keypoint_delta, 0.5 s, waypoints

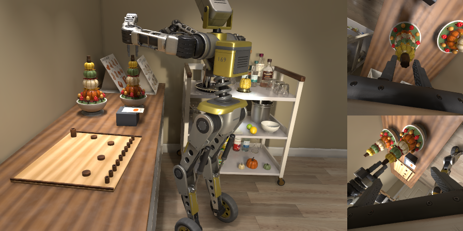R -76 126 1758, -45 65 -62, 65 71 28, 110. L -247 173 1571, 0 100 0, -96 0 -27, 36. Base. Camera 520, 1 34 94, 100 -4 0

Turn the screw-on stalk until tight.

R500500500 L539462449476499493525499507 B500500500
